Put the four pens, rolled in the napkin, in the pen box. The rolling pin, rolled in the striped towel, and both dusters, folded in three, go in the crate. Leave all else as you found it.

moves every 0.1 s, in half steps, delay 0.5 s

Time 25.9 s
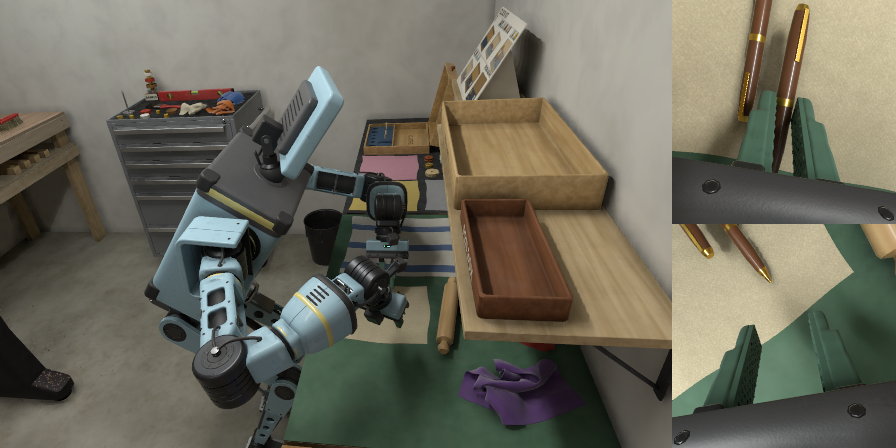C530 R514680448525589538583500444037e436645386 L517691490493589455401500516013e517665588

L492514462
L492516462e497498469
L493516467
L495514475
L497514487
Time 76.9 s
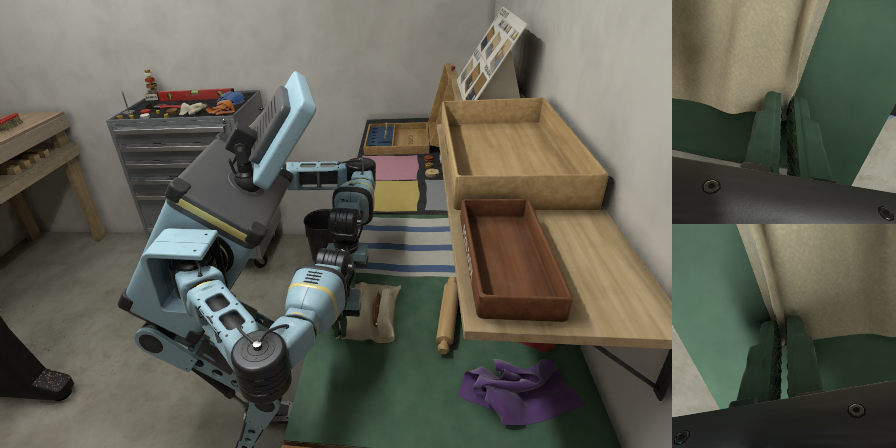C530 R483699459500600500599500484007e451646388 L491700507500600500401500516007e505648582

R512470498 L512470498
R513468497 L514470498
R516468497 L514468498
R519468497 L516468497e500474500
R523470496 L523468496
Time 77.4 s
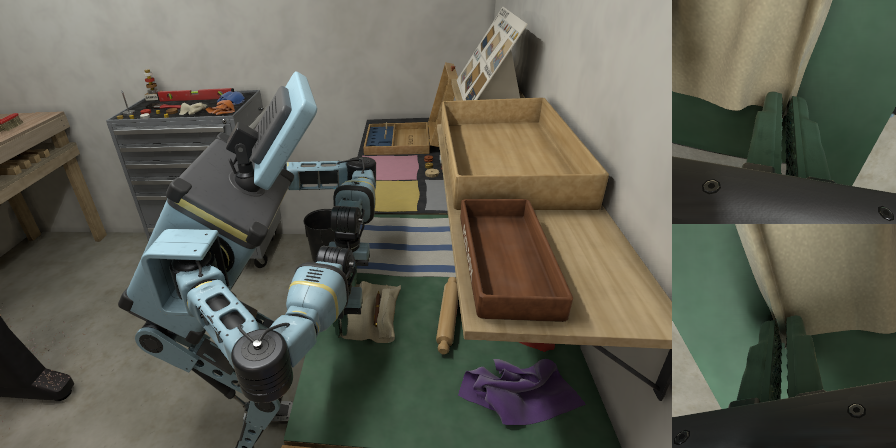C530 R485696458500600500599500484007e451644388 L492697507500600500401500516002e506646582

R525470495e507482505 L526468496
R527472495e508482506 L527472495
R530474495e509486508 L529474494
R533478496500500503500e514488514 L532478494
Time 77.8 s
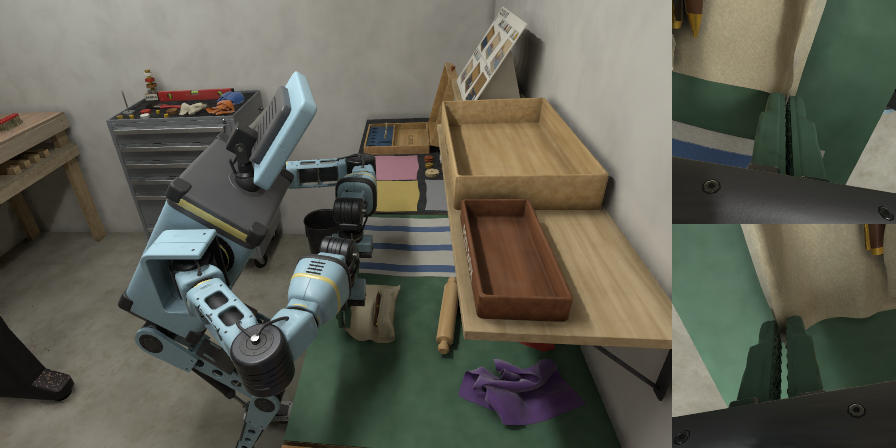C530 R487689458500600500599500484007e453641389 L495691506500600500401500516002e506642582

R535484494 L535484494500500503500
R536488493500500506500 L536490493500498506500
R538492492502500509500 L536490493501498507500
R539492493502500509500 L536488493502500509500
